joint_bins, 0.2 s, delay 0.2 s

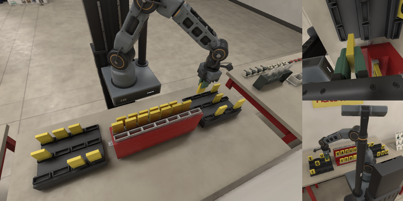R joints -47 19 103 0 58 -41, 362 324 169, 0 0 -100, 100 -3 0, 11. Torso joints 473. Base. Camera 730 -173 658, -57 32 -76, 42 91 6

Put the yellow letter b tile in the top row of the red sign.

146 124 120 128 140 110 0 128 128 128 128
